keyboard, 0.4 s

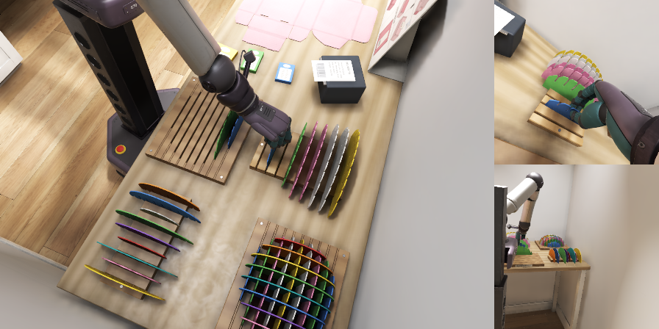R 89 685 412, 13 99 -5, 92 -14 -37, 0, tips 15 41 124, 24 53 125, 7 53 125, -10 40 61, -21 40 55. Base. Camera 754, 2 90 44, 100 -3 0

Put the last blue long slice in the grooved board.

> a33 r75 w15 ring 0 1 -4 little 0 1 -2
